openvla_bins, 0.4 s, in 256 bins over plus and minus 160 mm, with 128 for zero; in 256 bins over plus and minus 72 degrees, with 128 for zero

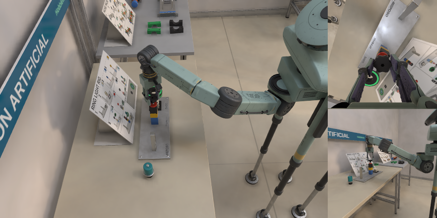R -53 -52 1315, 4 67 74, -87 40 -31, 41. Camera 1979, -4 -67 -74

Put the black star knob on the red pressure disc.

129 132 132 128 128 128 67
